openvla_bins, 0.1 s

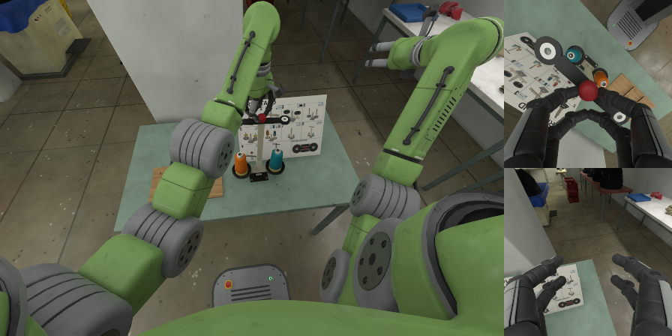R 393 -322 563, 8 -44 90, 100 7 -5, 71, tips 19 -43 146, 18 44 146, -18 44 147, -18 -44 147. L 18 -182 646, 0 53 85, -68 62 -39, 23, tips 18 20 146, 18 -19 146, -18 -5 142, -18 6 142. Base. Camera 836, 0 -53 -85

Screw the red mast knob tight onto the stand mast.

128 128 128 128 128 128 144 128 128 128 128 128 128 128 128 128 128 128 128 131 127 129 128 152 166 16 128 128 128 128 128 128 128 128 128 128 128 128 128 128 128
